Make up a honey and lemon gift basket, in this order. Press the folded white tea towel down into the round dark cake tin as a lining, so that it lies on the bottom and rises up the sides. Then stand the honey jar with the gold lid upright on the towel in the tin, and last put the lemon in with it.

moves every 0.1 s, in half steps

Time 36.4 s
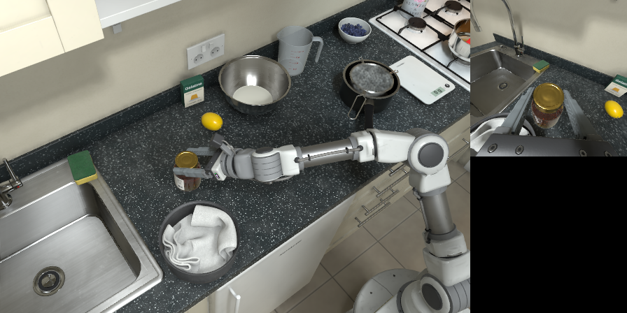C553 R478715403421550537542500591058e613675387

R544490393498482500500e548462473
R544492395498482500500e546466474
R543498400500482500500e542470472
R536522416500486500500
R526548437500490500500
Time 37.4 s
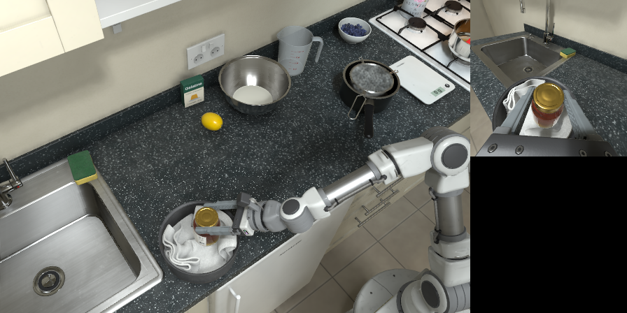C553 R490733374416550522526500597058e620671384

R500532500
R500530500
R502526500
R502516500
R502510500
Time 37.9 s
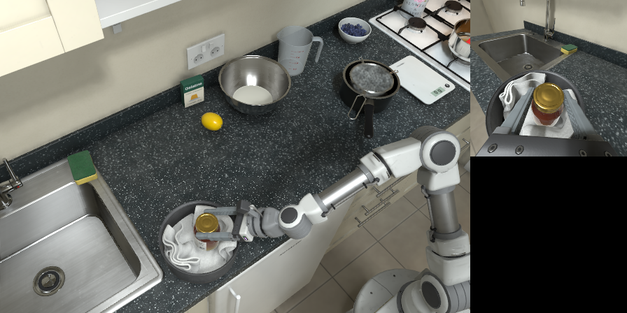C553 R490739374416549522526500597058e617674388

hold
hold
R500504502500500498510
R500498502500500498522
hold
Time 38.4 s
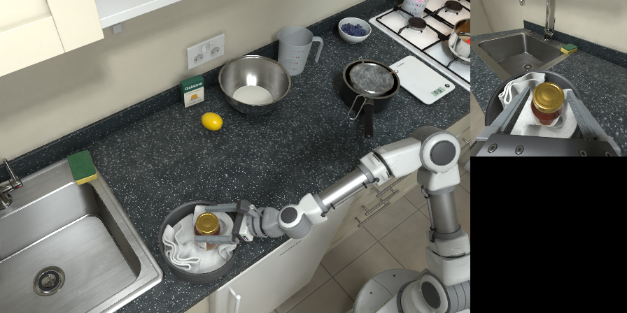C553 R490739374416550522526500597080e617674388

hold
R500500500
hold
hold
hold
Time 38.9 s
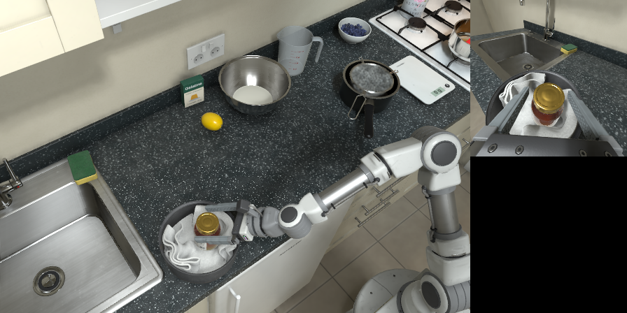C553 R490739374416550522526500597080e617674388

hold
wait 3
R504474500
R509448505
R513432535500508496500e538460458
R515442571499516492500e533468467
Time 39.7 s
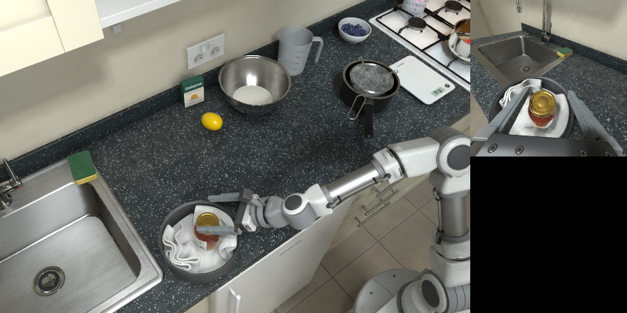C553 R492729379418551525529499596080e622668382

R514466605499522490500
R512496627499524488500
R511512638499526488500
R511514638501526488500
R511512636499526488500
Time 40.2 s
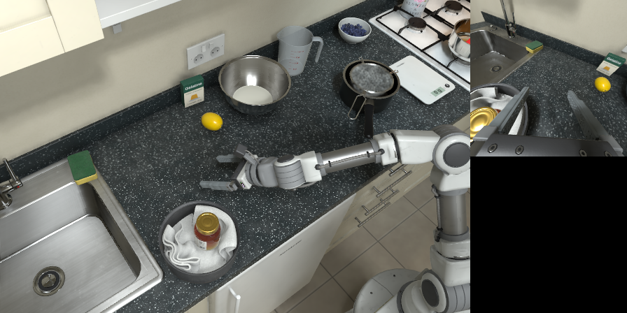C553 R495728411431559541548496587080e623670385

R511514638499524488500e480540544
R513512637499524488500e478544546
R513512633499524488500
R513512635497524486500
R513512633497522488500
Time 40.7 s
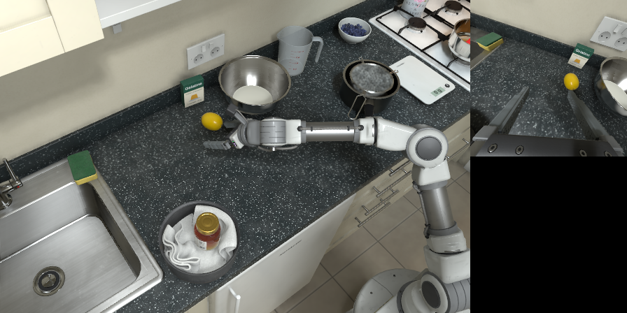C553 R498732445448568552565492576080e616681396

R512512627497520488500
R511510617499518490500
R507508592499514492500
R506506562500510496500
R503502528
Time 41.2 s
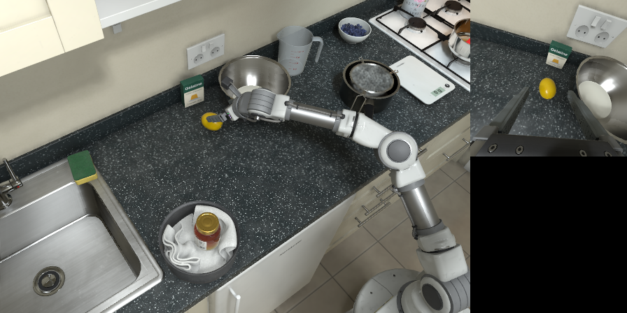C553 R501734468459572556573489568080e606693401

hold
hold
hold
R495524509
R490550517
R486572521
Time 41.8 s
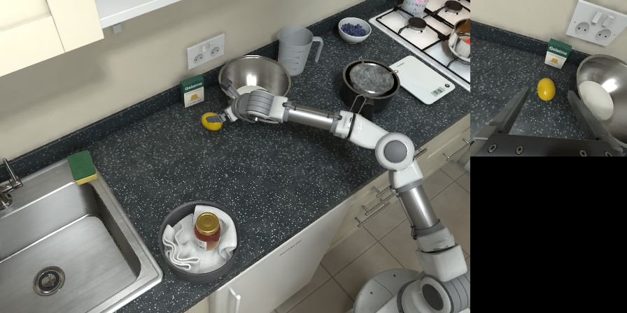C553 R500739470459572556573488568080e605696402

R486572521
R484570524
R482560524
R482550526
R482542526
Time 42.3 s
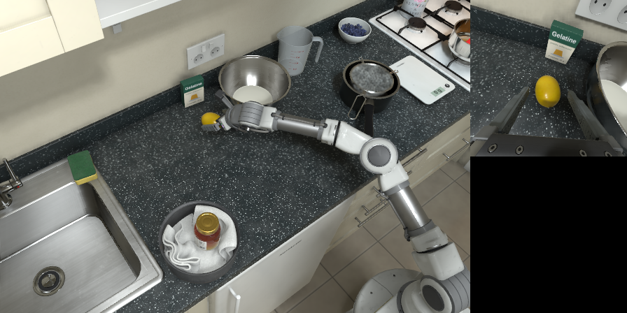C553 R496755476459572556573488568080e599706405

R484536524
R488528519
R491516511
hold
hold
